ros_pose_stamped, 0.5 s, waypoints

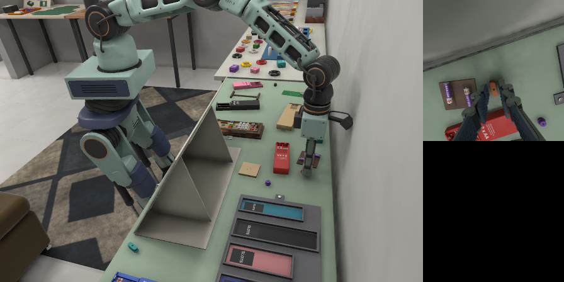R 637 -255 29, 0 0 -100, -22 -97 0, 21. Base. Camera 472 -951 588, -13 82 -56, 99 11 -6
pose: {position: {x: 0.6371, y: -0.2549, z: 0.0292}, orientation: {x: 0.994, y: -0.113, z: 0.001, w: 0.001}}
gripper: {position: 0.0208}
base: {forward: 0.0000, left: 0.0000, turn_left: 0.000}

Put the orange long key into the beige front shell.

pose: {position: {x: 0.6370, y: -0.2549, z: 0.0326}, orientation: {x: 0.994, y: -0.113, z: 0.000, w: 0.001}}
gripper: {position: 0.0080}
base: {forward: 0.0006, left: 0.0001, turn_left: 0.000}
